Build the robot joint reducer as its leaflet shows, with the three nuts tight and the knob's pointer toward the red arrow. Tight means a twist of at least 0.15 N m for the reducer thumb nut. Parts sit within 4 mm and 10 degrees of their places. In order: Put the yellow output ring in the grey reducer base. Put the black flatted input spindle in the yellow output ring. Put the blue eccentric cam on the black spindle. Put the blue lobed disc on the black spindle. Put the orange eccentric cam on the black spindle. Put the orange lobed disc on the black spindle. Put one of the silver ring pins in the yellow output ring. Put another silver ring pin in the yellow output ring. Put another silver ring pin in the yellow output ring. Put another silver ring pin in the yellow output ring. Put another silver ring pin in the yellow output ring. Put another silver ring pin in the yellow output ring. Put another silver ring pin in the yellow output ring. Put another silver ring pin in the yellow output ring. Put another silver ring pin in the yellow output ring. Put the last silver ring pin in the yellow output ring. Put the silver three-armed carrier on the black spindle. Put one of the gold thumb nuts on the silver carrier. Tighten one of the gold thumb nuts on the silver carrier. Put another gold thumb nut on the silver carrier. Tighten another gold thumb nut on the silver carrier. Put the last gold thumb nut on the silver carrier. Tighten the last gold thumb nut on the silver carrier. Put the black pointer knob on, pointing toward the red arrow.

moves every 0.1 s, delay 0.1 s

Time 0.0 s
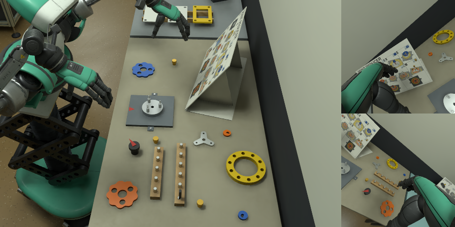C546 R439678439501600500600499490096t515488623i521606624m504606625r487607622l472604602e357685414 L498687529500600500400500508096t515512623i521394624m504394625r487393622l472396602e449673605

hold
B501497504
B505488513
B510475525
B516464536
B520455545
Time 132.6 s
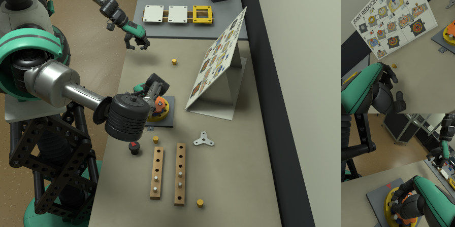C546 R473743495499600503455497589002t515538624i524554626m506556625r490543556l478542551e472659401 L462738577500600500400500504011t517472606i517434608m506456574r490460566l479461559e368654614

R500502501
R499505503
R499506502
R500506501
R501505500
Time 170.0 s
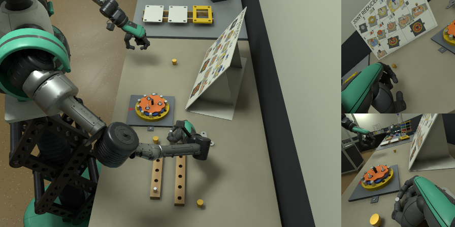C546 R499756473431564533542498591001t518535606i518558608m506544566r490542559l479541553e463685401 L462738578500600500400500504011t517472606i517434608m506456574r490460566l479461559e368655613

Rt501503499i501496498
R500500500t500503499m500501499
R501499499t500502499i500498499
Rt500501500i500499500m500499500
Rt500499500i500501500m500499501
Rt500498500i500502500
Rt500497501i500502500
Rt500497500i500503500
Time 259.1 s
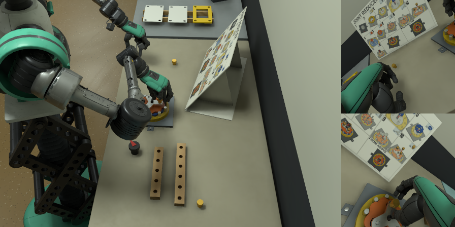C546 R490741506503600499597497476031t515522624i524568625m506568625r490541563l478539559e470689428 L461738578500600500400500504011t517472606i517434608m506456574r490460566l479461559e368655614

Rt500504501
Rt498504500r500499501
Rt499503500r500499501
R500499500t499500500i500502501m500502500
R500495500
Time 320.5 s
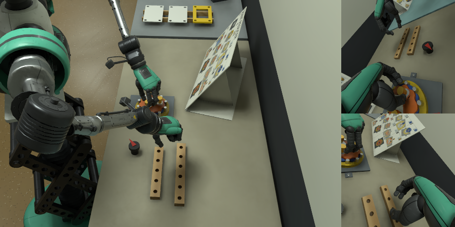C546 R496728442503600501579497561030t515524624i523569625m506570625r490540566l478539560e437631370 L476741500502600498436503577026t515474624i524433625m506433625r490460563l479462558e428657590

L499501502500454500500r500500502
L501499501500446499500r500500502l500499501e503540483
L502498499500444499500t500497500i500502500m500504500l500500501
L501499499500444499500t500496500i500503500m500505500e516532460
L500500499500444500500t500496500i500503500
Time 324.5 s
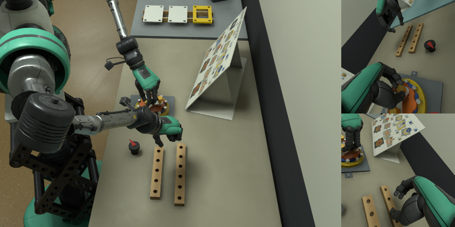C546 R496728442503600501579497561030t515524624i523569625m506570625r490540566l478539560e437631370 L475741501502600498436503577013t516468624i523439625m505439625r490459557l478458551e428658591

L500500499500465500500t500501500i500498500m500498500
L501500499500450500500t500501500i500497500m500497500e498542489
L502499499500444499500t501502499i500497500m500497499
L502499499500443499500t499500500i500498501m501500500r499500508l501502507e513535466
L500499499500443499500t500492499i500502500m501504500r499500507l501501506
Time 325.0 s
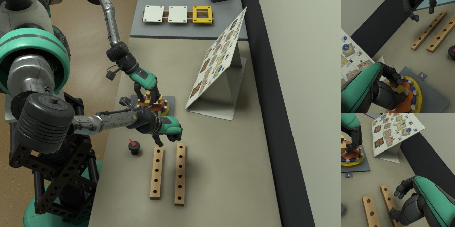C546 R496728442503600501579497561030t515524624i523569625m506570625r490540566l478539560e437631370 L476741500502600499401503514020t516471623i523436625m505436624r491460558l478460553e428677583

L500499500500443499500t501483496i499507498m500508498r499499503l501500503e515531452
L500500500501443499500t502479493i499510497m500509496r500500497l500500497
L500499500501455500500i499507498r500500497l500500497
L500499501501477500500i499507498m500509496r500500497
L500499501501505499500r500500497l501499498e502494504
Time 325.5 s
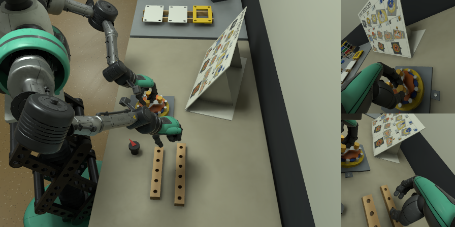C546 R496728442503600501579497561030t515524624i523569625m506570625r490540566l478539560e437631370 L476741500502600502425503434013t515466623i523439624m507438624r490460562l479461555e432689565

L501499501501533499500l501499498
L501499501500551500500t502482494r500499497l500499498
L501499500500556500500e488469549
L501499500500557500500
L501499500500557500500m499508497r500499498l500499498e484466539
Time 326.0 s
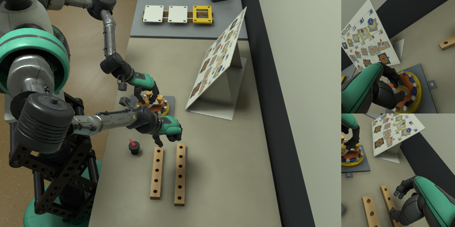C546 R496728442503600501579497561030t515524624i523569625m506570625r490540566l478539560e437631370 L475741500503600501401503486013t515467624i523439624m507439624r490459558l479459553e430680579

L500499500499555500500
L499500500499553500500e498459517
L500499500499544500500t501488496i500504499m500505498
L501498500498523500500t500497500i500501500m500501500r500500501l500500501
Lt500501500i500499500m500499500
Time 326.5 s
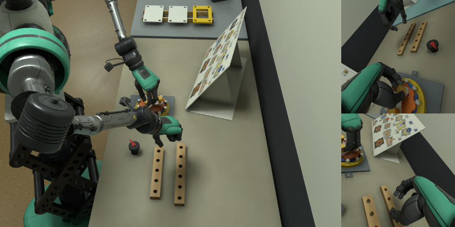C546 R496728442503600501579497561030t515524624i523569625m506570625r490540566l478539560e437631370 L475741501502600499435502576013t516467624i523439624m506439625r490458556l478458551e428658591

Lt500501500m500498500
L500499499500499499500t500501500i500498500m500498500
Lt500502500i500497500m500497500
L500500500t500502499i500498500
hold
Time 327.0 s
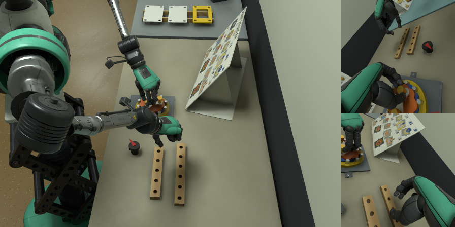C546 R496728442503600501579497561030t515524624i523569625m506570625r490540566l478539560e437631370 L475741500503600497436504577020t515471624i523436624m506436625r490458557l478458552e427659591

hold
Lt500501500i500499500m500498500r500501504l500500501
Lt500502501i500498501l501502505
Li500497501l500501503
L499501501r500500505l500501502
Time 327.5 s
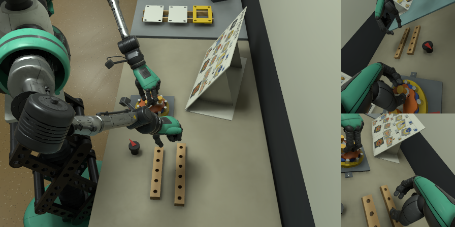C546 R496728442503600501579497561030t515524624i523569625m506570625r490540566l478539560e437631370 L475741501503600497436504577025t515474624i523434625m506433625r490459561l478460555e427659591

Ll501502503
L500500500r500500504
Li501500500m500499501l501500504
L500499500500499500500l500500501
L499500500500485501500l500499501
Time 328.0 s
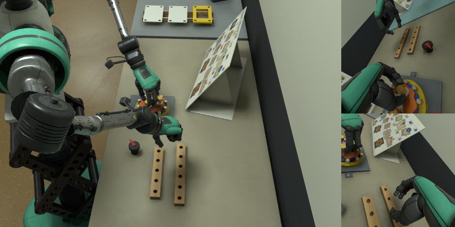C546 R496728442503600501579497561030t515524624i523569625m506570625r490540566l478539560e437631370 L475741501503600497435504576026t515474624i524433625m506432626r491460566l479461559e427659592

L499501499500466501500e494533497
L500500499500452500500
L502499499500446499500e507538477
L501499499500444499500t500495500i500505500m500506500
L500499499500443499500e516532457
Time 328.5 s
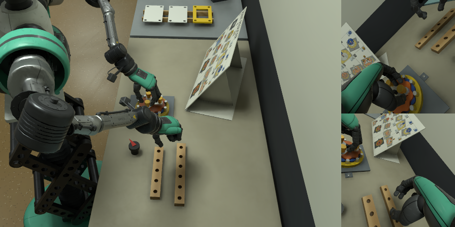C546 R496728442503600501579497561030t515524624i523569625m506570625r490540566l478539560e437631370 L475741501503600499401503514026t515474624i524433625m506432626r491460566l479461559e426674587

L500500499501443500500t500495500i500506500m500506500
L500500499501444500500t500499500i499502500m500502499
L498500500501456500500t501492498i499504499m500504498r500500499l500500499e507522459
L498500500501478500500t502485496i499506498m500506497r500500497l500500497
L500500500501507500500t502485495i499507497m500507497
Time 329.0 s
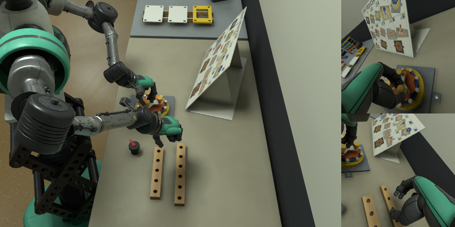C546 R496729442503600501579497561030t515524624i523569625m506570625r490540566l478539560e437631370 L475741501503600502428503431014t515468624i524439626m506439625r491460565l479461559e432689565

L501499500501534500500t502486495i499509497m500508497r499500497l501500497
L500499500500551499500t501487496i499508498r499500497l501499498e493473545
L500499500500556500500m500506498l501499498
L500499499500557500500t501486496r500500497l500500498e485467545
L500499499500557500500t501487496i498506498l500500498
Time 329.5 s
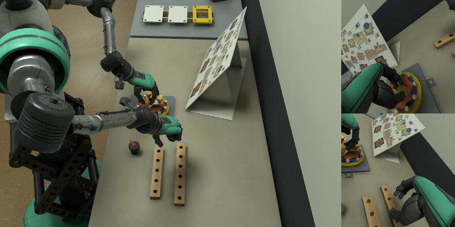C546 R496728442503600501579497561030t515524624i523569625m506570625r490540566l478539560e437631370 L476741501503600501400503507013t515468624i524440625m506440625r490460560l479460554e428677584

L499499500499555500500t502489497i498505498m500505498r500499497l500500498e489463529
L498500500499553501500t502490497i499504498m500504498l500499498
L499499500499544500500t501494499i500503499m500503499r500500499l500500499
L499498499498523500500t500499500i500502500m500501500r500501501l500500501
L499499499499500500500t499501500i500501500m500499500
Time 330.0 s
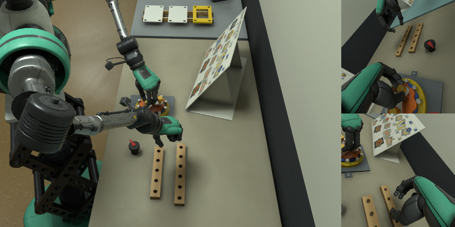C546 R496729442503600501579497561030t515524624i523569625m506570625r490540566l478539560e437631370 L475741501503600498436503577014t515468624i524439625m506439625r490460558l478460552e427659592

L499500499500475501500t500501500i500499500
L499500499500457501500t500502500i500498500m500498500e495538494
L500500499499447499500t500502500i500497500m500498500
L502499499500444499500t501497500i500501500m500501500r500500507l501501506e510536471
L502499500500443499500t501492498i499505499m500504498r500500506
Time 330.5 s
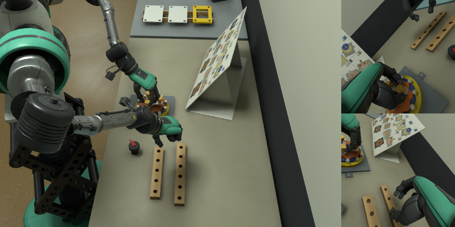C546 R496728442503600501579497561030t515524624i523569625m506570625r490540566l478539560e437631370 L475742500502600499403503525020t514471624i524437625m506436626r490460559l478460553e426673589

L501499500500443499500t502484496i499509498m500508497r500499502l501500502e516531454
L500500500501442499500t502479493i498510497m499510496r500500497l500500498
L500499500501446500500t503481494m499508497r500500497e510527450
L499499501501466500500t503482494r500500497l500500498
L499499501501491500500t503485495i499508497r500500497l501499498
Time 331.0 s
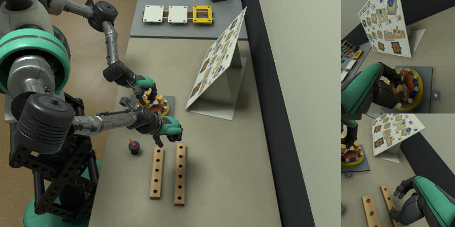C546 R496729441503600501579497561030t515524624i523569625m506570625r490540566l478539560e437631370 L476741500502600502427503431012t514466624i524440625m506439625r490460561l479461556e432690564

L500499501501520499500t503487496i499507498m500506498l501499498
L500499501500543499500t503489497i499506498m500505498r500499497l500499498e495477539
L500499501500554500500t502490497m500504499l500500498
L501500500500557500500t501491497m500503499l500500498e486468548
L501500500500557500500i499506498r500499498l500499498
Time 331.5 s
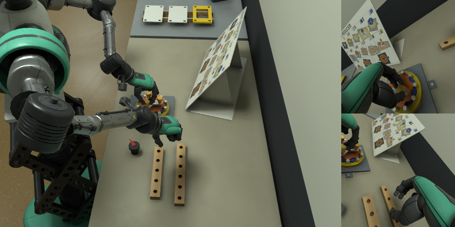C546 R496728442503600501579497561030t515524624i523569625m506570625r490540566l478539560e437631370 L475741501503600501400503497013t515468624i524440625m506439625r490459557l479460552e429679581

L500499500500556500500t501491498i499504499e486465535
L499500500499554500500t501490497i499505498r499499499
L498500500499551500500e503456511
L500499500498534500500t500496499i500502500m500501500r500499500
L501498500498512500500t501501500i500501500m500501500r501500500
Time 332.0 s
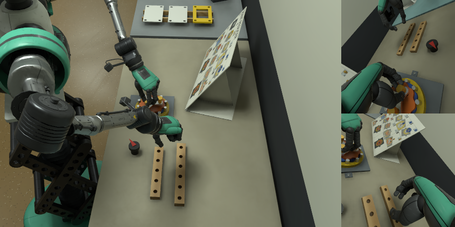C546 R496728442503600501579497561030t515524624i523569625m506570625r490540566l478539560e437631370 L475742501503600498435503576014t515468624i524439625m506439625r490458556l478458551e427660591

L500499499499487501500t500502500i500499500m500499500
R499499500 L499500499500465501500t500502500i500498500m500498500
L500500500500451500500t500502500i500497500m500497500e497542489
L502499500500445499500t500504500i500496500m500497500
L502499499500443499500t500499500i499501500m501501500r499502510l501503509e513536466
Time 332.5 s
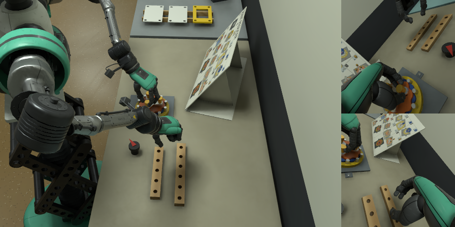C546 R496728442503600501579497561030t515524624i523569625m506570625r490540566l478539560e437631370 L475742501502600499406502535020t515471624i524437625m506436625r491458556l478458551e425670590

L501499499500443499500t501492499i499505499m500504499r499502509l501502508
L501499500501443499500t502484496i499509498m500508497r499500505l500501504e515531451
L500499500501443499500t500500501i500502500m500503500r500500503l500500502
L499499501501455499500t501495498i500502499m500502499r500500501l500500501
L499499501501477500500t502486496i499506498m500505498r500500498l500500499
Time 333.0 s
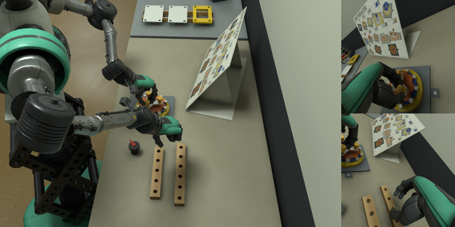C546 R496728442503600501579497561030t515524624i523569625m506570625r490540566l478539560e437631370 L476741500503600501425503434015t514468624i524439625m506438625r490460565l479461559e431690565

L500499501501505500500t503481493i498509497m500508496l501500497e502494503
L501499501501533500500
L501499501501550499500i498509497r500500497l501499498e494472545
L501499501500556499500t502483494l500500498
L501499500500557500500r500500497l500500498e485468546
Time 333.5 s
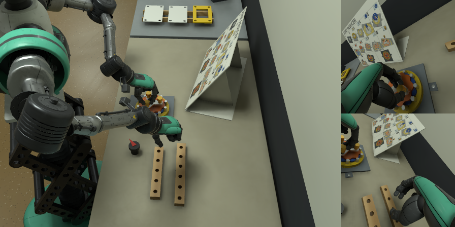C546 R496728442503600501579497561030t515524624i523569625m506570625r490540566l478539560e437631370 L475742501503600501401503486012t515467623i523439625m506439624r490460561l479460555e429681579

L501499500500557500500t501484495r500499497l500500498
L500499500499556500500e489463530
L499499500499553500500i499508497m499506498r500499498l500499498
L499498500499544500500t501490497i499505499m500504499
L500498500498523500500t501498500i500501500m500501500r500500501l500500501
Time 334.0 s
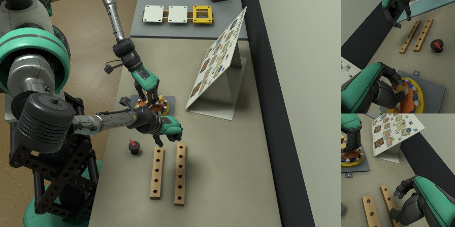C546 R496728442503600501579497561030t515524624i523569625m506570625r490540566l478539560e437631370 L475742501502600499432502573013t515466624i524439625m506439625r490459558l478460552e426662592

Lt501501500i500499500m501500500
Lt500501500m500499500
L500499499t500501499i500498499m500498499
Lt500502500i500497500m500497500
Lt500503499i500497500m500496499
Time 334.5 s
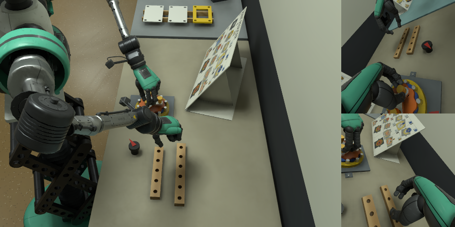C546 R496728442503600501579497561030t515524624i523569625m506570625r490540566l478539560e437631370 L475741501502600497436503577019t515470624i524437625m506436624r490459559l478460554e427660592

Lt500502500m500498500
Li500498500r500501501l500501501
L499500500501494500500t500502501m500499501r500500502l500500502
L499501500501475500500r500500502l500500503e494524500
L500501500500457500500i500499501r500500502l500500503
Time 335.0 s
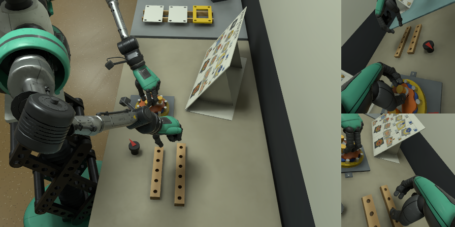C546 R496728442503600501579497561030t515524624i523569625m506570625r490540566l478539560e437631370 L475742501502600499425502566025t515473624i524434625m506433625r490459561l478460556e426665592

L502499500499448499500m500499500r500500502e501539484
L502498499500445499500t500497500i500502500m500502500r500500505l501501503
L501499499501443499500t500495500i500506500m500504500e516533461
L500500499501443499500t500495500i500506500
L500500500501444500500t500496500m500504500e513530450
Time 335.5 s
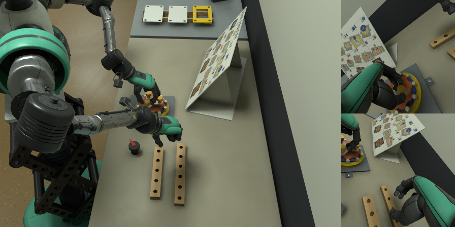C546 R496728442503600501579497561030t515524624i523569625m506570625r490540566l478539560e437631370 L476741501503600500404503472018t515470625i524438626m506436625r490459566l479461560e430684576

L499500500501448500500t501496499i500502499m500501500r500500499
L499499500501467500500t502488496i499505498m500504498r500500497l500499498
L499500500501491500500t503482494i499508497m500506497l501500497
L500500501501520500500t502485495r500500497l501500497e500488518
L501499501501544500500t502488496r500500497l501500497
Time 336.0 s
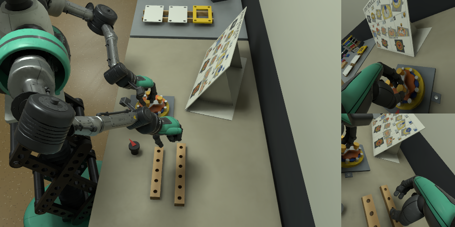C546 R496728442503600501579497561030t515524624i523569625m506570625r490540566l478539560e437631370 L475742500503600502425503434013t515466623i524439625m506438624r490459563l479461557e431691564

L501499501500555500500t501489497i498506498m499504499r500500497e491470549
L501499500500557500500t502487496i498507498m499505498r500500497l500500498
L501499500500557500500t502485495i498507497r500500497l500500498e484466544
L500499500499557500500i499508497l500500498
L499499500499554500500i499507497r500499497l500499498e493461524
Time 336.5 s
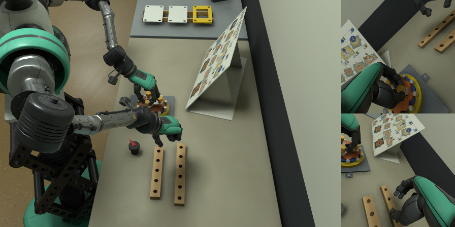C546 R496728442503600501579497561030t515524624i523569625m506570625r490540566l478539560e437631370 L475742501503600500407502538013t515467624i523439625m505439624r491460559l479461553e425673589

L499499500499551500500t501486495i499507498
L500498500499534500500t501494498i499503499m500502499r499500500
L501498499498512500500t500501500i500501500m500501500r500501502l500501501
L500499499499487500500t500502500i500499500m500499500
L499500499500465500500t500501500i500498500m500498500e493533498
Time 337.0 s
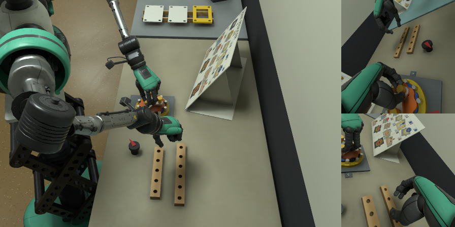C546 R496728442503600501579497561030t515524624i523569625m506570625r490540566l478539560e437631370 L475742501502600498430503572016t514469624i523438625m505439624r490460559l479461553e426663592

L500500499500451500500t501501500i500497500m500497500
L502499499499445499500t501503500i500497500m500498500e506538477
L502499500500443499500t500501501i500499501m501499501r499500507l500500506
L501499500500443499500t501492498i500504499m501503499r499500506l500500505
L500500500500443499500t501483496i499508498m500507498r500499502l500499502e514531451
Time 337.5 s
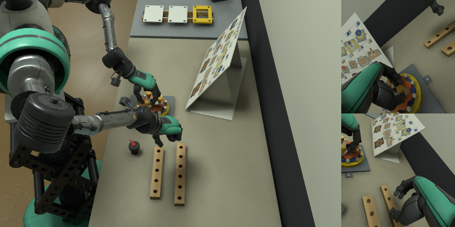C546 R496728442503600501579497561030t515524624i523569625m506570625r490540566l478539560e437631370 L476742501503600500401503483019t515470624i523436625m506436625r490460564l478461558e428683579

L500499500501443500500t500501500i500503500m500503500r500500502l501500502
L500499500501455500500t501496499i500501500r500500501l501500501
L499499500501477500500t502487496i500505498m500504498r500500499l500500499
L500499501501506500500t503480493i499509497m500508496r500500497l501500497
L501500501501534499500t503482494e499481530
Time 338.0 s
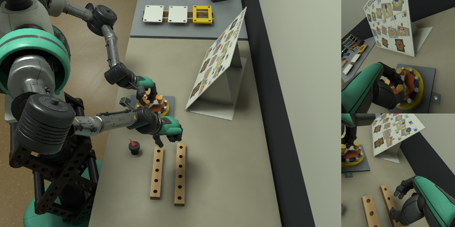C546 R496728442503600501579497561030t515524624i523569625m506570625r490540566l478539560e437631370 L475742500502600502424503435013t515466623i524439625m506438624r490460563l479461557e431691565

L501499501501550499500m500508497r500500497l501499498
L501499501500556499500t502482494r500500497l500500498e489468549
L501499500500557500500l500500498
L501499500500557500500r500499497l500500498e485466540
L500499500499555500500
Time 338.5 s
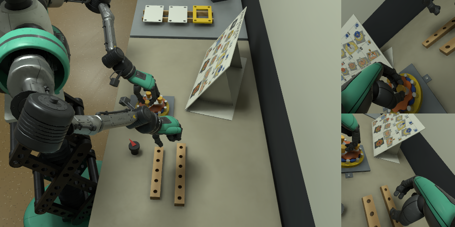C546 R496728442503600501579497561030t515524624i523569625m506570625r490540566l478539560e437631370 L475742501503600500404503528013t515467624i524439625m506439624r490460559l479461554e426675587

L499499500499553500500r500499498l500499498e498459518
L500499500499544500500t501488496i499505498m500505498
L501498499499523500500t501498499i500501499m500502499r500500501l500500501
L500499499499500500500t500501500i500499500m500499500
L499500499499475500500t500501500
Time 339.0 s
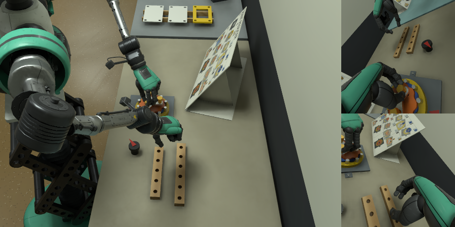C546 R496728442503600501579497561030t515524624i523569625m506570625r490540566l478539560e437631370 L475742501502600498436503577014t516468624i524439624m507439624r490459558l479460553e427660591

L500500499500456500500t500501500i500498500m500498500e494539494
L501499499500447499500t501502500i500497500m500498500
L502499499500444499500t500499501i500501501r500501507l500501506e509537471
L502499500500442499500t500497500i500501501m500502500
L501499500500442499500t501488497i499505499m500506498r500500503l500500503e515532454
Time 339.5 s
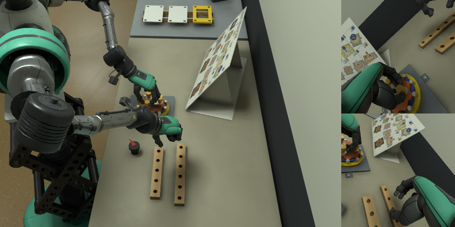C546 R496728442503600501579497561030t515524624i523569625m506570625r490540566l478539560e437631370 L475742500502600500400502494018t515469624i524437626m506436625r490460564l478461558e428681581

L500499501501443499500t502481493i498508497m499510497r500500497l501499498
L500498501501447499500t503480493i498509497r500500497
L500498501501465499500m499509497r500500497l501499497
L500498501501490499500t502482494i499509497r500500497
L500498502501520499500t501482494l500500498e501487519
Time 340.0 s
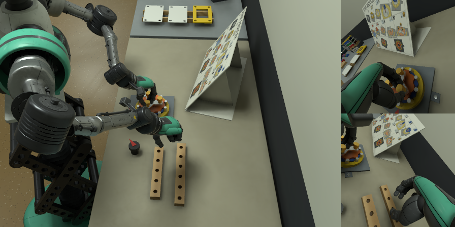C546 R496728441503600501579497561030t515524624i523569625m506570625r490540566l478539560e437631370 L476742500502600502427503431013t515466624i523439625m506438625r490460561l479460555e431692564

L501499502501544499500t501483494r500500497l500500498
L501499501500554500500i499508497m500507497l500500498e491470549
L501498501500556500500t500484495i499507498m500506498r500499498l500499498
L501498501500557500500t500485495i499506498m500505498l500499498e485466544
L500498501500557500500t499486495r499499499
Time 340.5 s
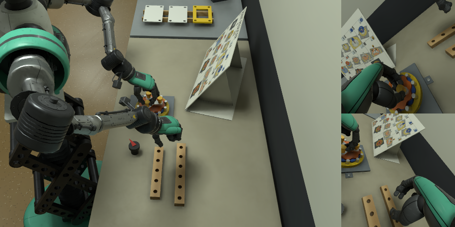C546 R496728442503600501579497561030t515524624i523569625m506570625r490540566l478539560e437631370 L475742501503600501400503507013t516467624i524439625m506439625r491460558l479459553e428681581

L500499500499554500500t499487496r499499499l500499499e494461524
L499499500499551500500t499489496i499505498m500504498
L500498500498534499500t500495498i500502499m500502499
L501497500t501500500i500500501m500501500r501501501l500501500
Lt501501500i500499500m500499500
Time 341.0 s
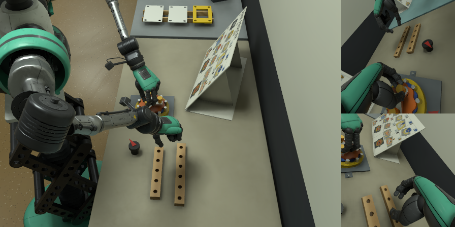C546 R496728442503600501579497561030t515524624i523569625m506570625r490540566l478539560e437631370 L475742501503600498436503577015t515468624i524438625m505438625r490459557l478458551e426661592

Lt500501500i500498500m500498500
Lt500501500i500497500m500497500
Lt500503500i500496500m500496500
hold
Lr500500501l501500501
L500500500500499500500t500502500i500499500r500501502
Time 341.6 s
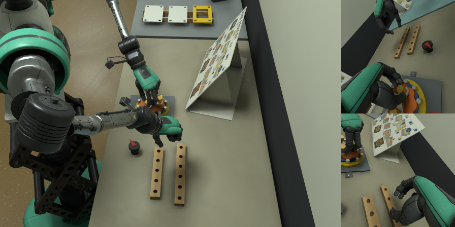C546 R496728442503600501579497561030t515524624i523569625m506570625r490540566l478539560e437631370 L475741501503600497436504577023t516472624i524434625m505434625r491460558l478459551e426661592

L499501499501485501500m501499500r499499505l501501505
L499501499501465501500i500499500r499500504l500501504
L501500500500452500500r500501503e497539489
L502499500499446499500r500501503l500500502
L501500499500444499500t500496500i500504500m500504500r500500504l500501504e512535466
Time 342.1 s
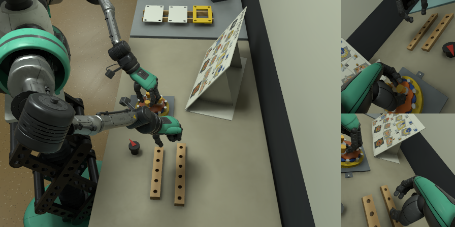C546 R496728442503600501579497561030t515524624i523569625m506570625r490540566l478539560e437631370 L476742501502600499403502524025t515473624i524433625m506433625r490461563l479460556e425676588

L500500499501443499500
L500499499501443499500m500504500e515530451
L499500500501444500500t500497500i500504500m500504500
L499500500501456500500i500501500m500501500r500500499l501500500
L499500500501478500500t501491498i499503499m500503499r500500498l501499498
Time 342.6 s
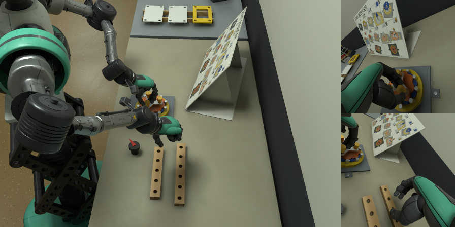C546 R496728442503600501579497561030t515524624i523569625m506570625r490540566l478539560e437631370 L476742501503600501425503433016t515469624i524438625m506438625r490460566l479461560e431691565

L500500500501506500500t501485495i499506498m499506497r500500497l501500497e502495504
L501500501501534500500t502482493i499508497m499508496r500500497
L501499501501551500500r500500497l500500497e494473546
L501499501500556499500t501482494i499509498m500509497r500500497
L501499501500557500500i499509498m500508497r500500497l501499498e485467547
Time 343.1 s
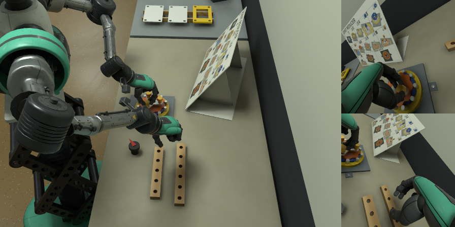C546 R496728442503600501579497561030t515524624i523569625m506570625r490540566l478539560e437631370 L475742500503600502403503476013t516467623i524439624m506439624r490460562l479461556e430686574

L501499500500557500500r500500497l501499498
L500499500499556500500i498508497l500499498e490462530
L499499500499553500500t501483495i498506498m500506498r500499497l500500498
L499499500499544500500t501490497i499504499m500504499r500500499l500500499
L500498500499524500500t500498500i500502500m500501500r500500501l500500501
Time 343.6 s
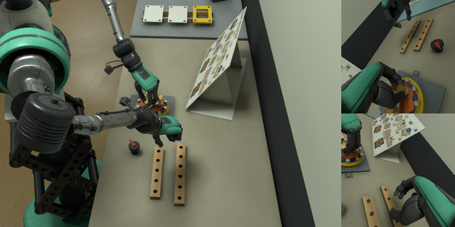C546 R496728442503600501579497561030t515524624i523569625m506570625r490540566l478539560e437631370 L475742501502600499432502573013t515467624i523439625m506439625r491460558l479460553e426663592

L500499500499500500500t500501500i501500500m500500499
L499500499499475500500t500502500i500499500m500499500e493524500
L500500499500457500500t500502499i500498499m500498499
L501499500500447499500t500502500i500497500m500498500l501500500
L501499499500444499500t500498500i500501500m501499500r499500506l500501506e509537471
